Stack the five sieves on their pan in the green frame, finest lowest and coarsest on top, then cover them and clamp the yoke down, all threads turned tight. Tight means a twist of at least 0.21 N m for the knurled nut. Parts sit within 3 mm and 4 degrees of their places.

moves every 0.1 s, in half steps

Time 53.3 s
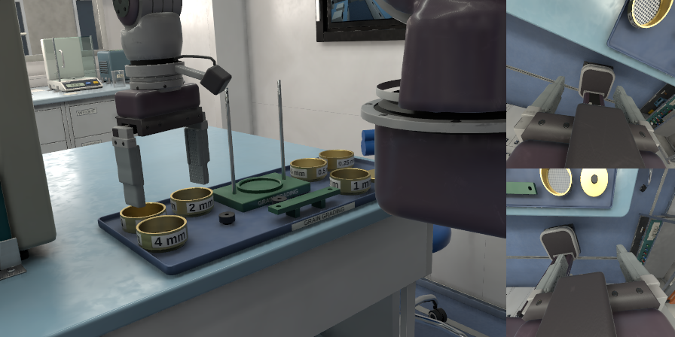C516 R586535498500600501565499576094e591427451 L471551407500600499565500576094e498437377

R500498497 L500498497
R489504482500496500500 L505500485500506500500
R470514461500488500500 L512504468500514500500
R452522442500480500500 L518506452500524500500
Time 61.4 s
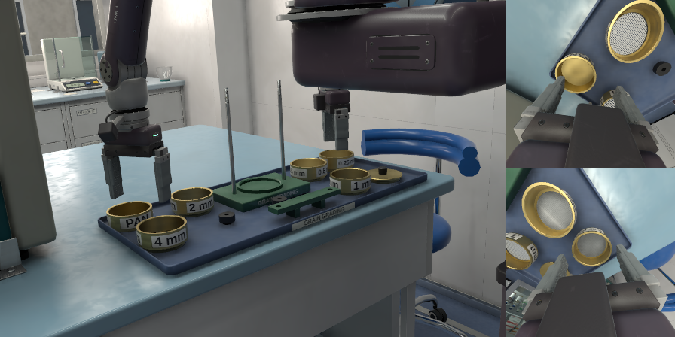C516 R543573555500600500486500599094e562457522 L444574475501600500593499463094e469458450

L464520519
L479534509501500503500
L492538502
L500534500
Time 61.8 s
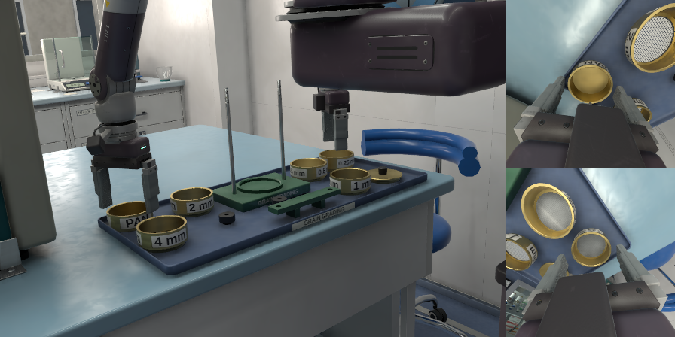C516 R543573556500600500486500599094e562457522 L437580479500600500593500463094e467467451

L501520498
hold
hold
L503498499500500500478
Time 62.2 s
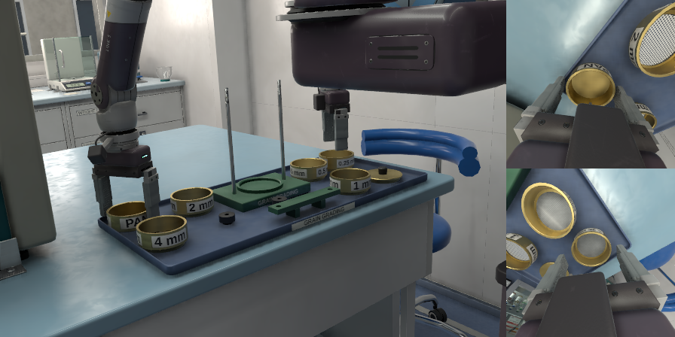C516 R543573555500600500486500599094e562457522 L437584479500600500593500463094e467470451

hold
hold
hold
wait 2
L501470498
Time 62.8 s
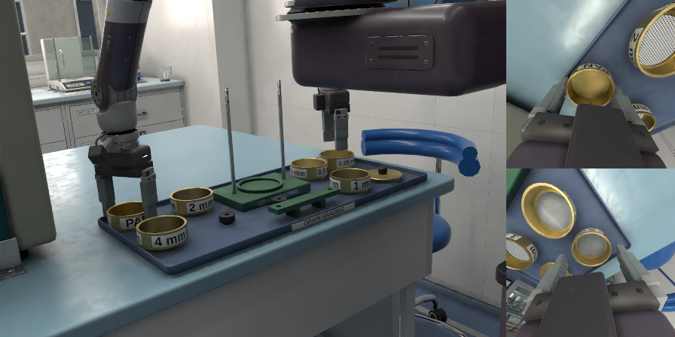C516 R543573555500600500486500599094e562457522 L437584479500600500593500463082e467470451

L506442497
L532436500
L561446502
L582466505
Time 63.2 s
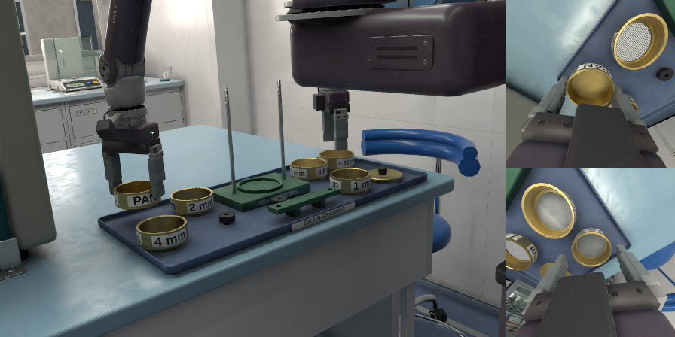C516 R543573555500600500486500599094e562457522 L442574479499600500593501463082e471456452

L596488506
L600498506
L601498504
L601498504
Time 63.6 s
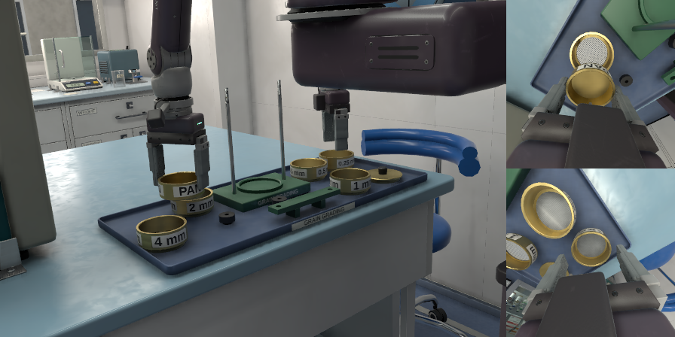C516 R543573556500600500486500599094e562457522 L465571481499600500593501463082e482450457

L603498505
L603498505501502498500
L602500507
L598502514
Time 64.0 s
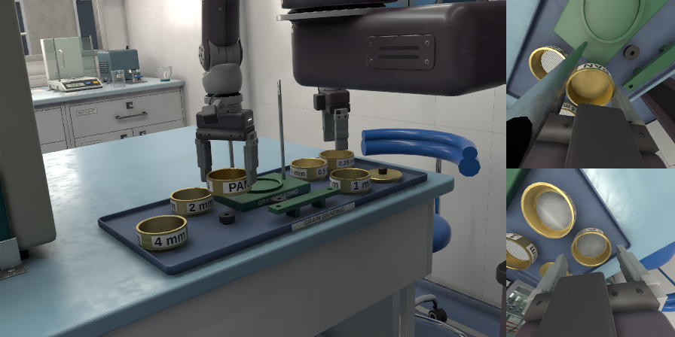C516 R543573556500600500486500599094e562457522 L487571483499600500593501462082e496447462

L595502524
L587506540
L572510555
L537508565502500497500
